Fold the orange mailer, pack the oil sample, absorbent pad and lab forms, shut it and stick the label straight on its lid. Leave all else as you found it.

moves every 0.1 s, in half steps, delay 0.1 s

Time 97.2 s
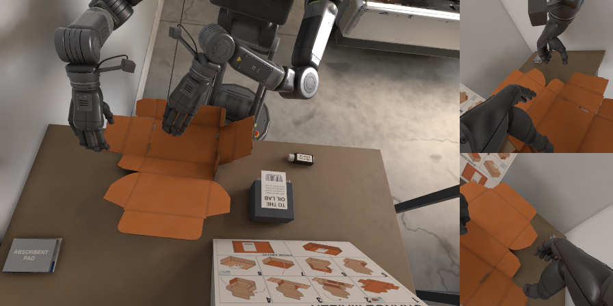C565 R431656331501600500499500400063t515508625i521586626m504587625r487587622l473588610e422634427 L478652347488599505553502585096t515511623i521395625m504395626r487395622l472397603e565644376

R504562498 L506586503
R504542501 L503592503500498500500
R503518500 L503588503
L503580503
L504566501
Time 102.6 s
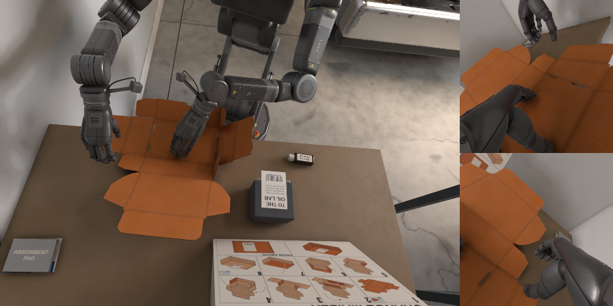C565 R431673327500600498499498400063t515508625i521586626m504587625r487587622l473588610e426641428 L479690348488599502552504585096t515511623i521395625m504394625r487395622l472397603e572661386

R498572485 Lt503496501
R500556506497500500500
R501524528494498500500 Lm500497500
R503490541494498500500
R506470546494496500500 Lm500496500
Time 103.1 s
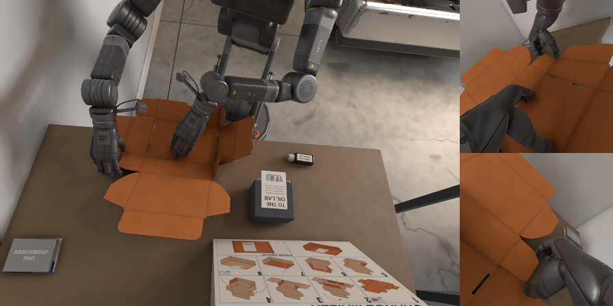C565 R431687326500600496499496400063t515508625i521586626m504587625r487587622l473588610e427648431 L479690348488599502552505585096t515512623i521395625m504395625r487395622l472397603e572661386

R512464546494492500500
R521466542496484499500i500497500 L503530500
R531466531496474499500i500496500e474492528
R535474516494466497500i501496500
R534486502493462499500
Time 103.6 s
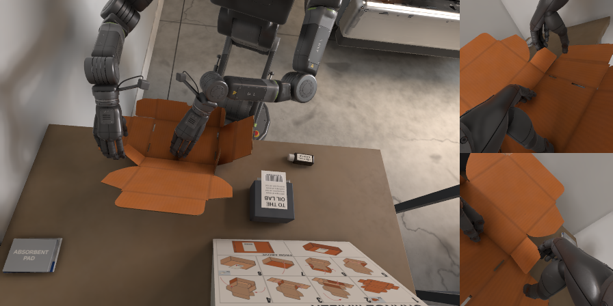C565 R436678336501600490512490401064t515508625i520587625m504587625r487587622l473588610e421648440 L479690348488599502553504585096t515512623i521395625m504395625r487395622l472397603e572661386

R534496490491460497500i501497500
R535502483490460496500i501498500
R537508477490460496500
R537514475488464495500
R540526474487470493500
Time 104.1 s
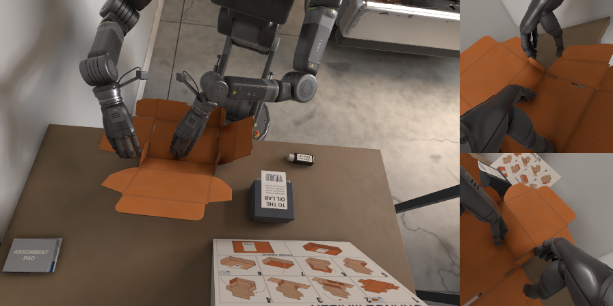C565 R444678334507599484540483410063t515508625i521584625m504587625r487587622l473588610e422648438 L479690348488599502553504585096t515512623i521395625m504395625r487395622l472397603e572661386

R536534476488480492500i501502500
R528534482491490495500 Lm500496501
R516522485493496496500
R504510493496500499500i500503501
R494498500499504499500
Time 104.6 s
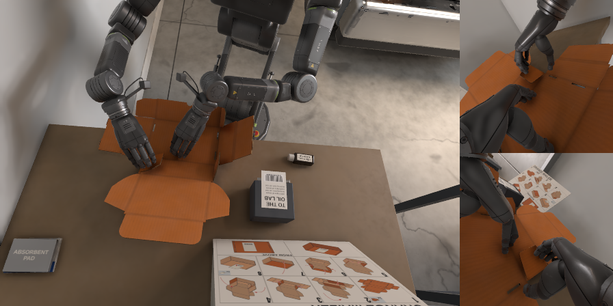C565 R452684329515596477553472420063t515508625i522585625m504587625r487587622l473588610e428652435 L479690348488599502553505585096t515512623i521395625m504395625r487395622l472397603e572661387

R478482512500510500500i500502500
R464472521500518500500 L501530501504500498500
R457472523500528500500
R458482521499536499500i499500500
R461486518494540497500
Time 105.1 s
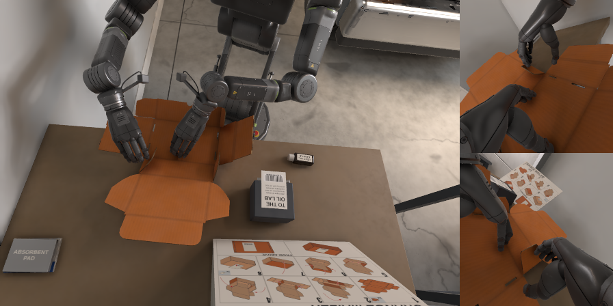C565 R445679334511596474540471413064t515508625i522587625m504587625r487587622l473588610e422652443 L479690348488599502553505585096t515511623i521395625m504395626r487395622l472397603e572661387

R465488523490540496500 Lm501496500
R469482534487536496500i500499500
R472474551481534496500
R483470577476526497500
R498472593474516498500
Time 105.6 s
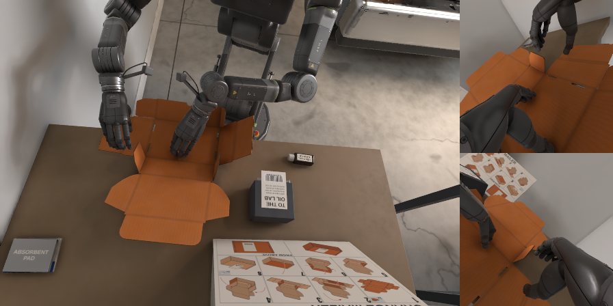C565 R437675341505593462513462408064t515508625i521586625m504587625r487587622l473588610e419657455 L479690348488599502553504585096t515512623i521395625m504395625r487395622l472397603e572661387

R503482568483506498500
R502494527
hold
L501532499
R501502496 L503532500
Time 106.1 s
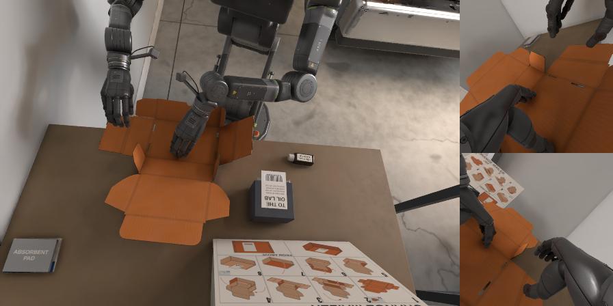C565 R437670354503587451506451413064t515508625i521586625m504587625r487587622l473588610e417660472 L479690348488599502553504585096t515511623i521395625m504394625r487395622l472397603e572661386

R501502499 Lt503496501
R503496530493502499500
R505486571482504499500
R508478606473504500500 Lm501496501
R510474616470504500500
